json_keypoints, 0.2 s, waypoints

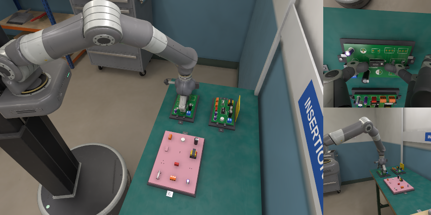R 689 76 28, 5 1 -100, 36 93 2, 38, tips 0 -33 157, 30 124 158, 0 29 160, -30 124 158. Camera 539 -675 811, 2 69 -73, 100 -8 -4
{"arm": {"points": [683.7, 75.0, 147.6, 679.1, 48.5, 27.0, 699.9, 102.9, 28.4], "thumb": [0.0, -33.1, 157.0], "index": [30.3, 123.8, 157.9], "middle": [0.0, 28.5, 159.6], "ring": [-30.3, 123.7, 158.0]}}

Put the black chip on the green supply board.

{"arm": {"points": [683.0, 75.8, 147.2, 677.7, 47.6, 26.7, 699.8, 105.4, 28.1], "thumb": [0.0, -34.2, 157.2], "index": [30.3, 124.2, 157.6], "middle": [0.0, 32.2, 159.6], "ring": [-30.3, 125.2, 156.6]}}
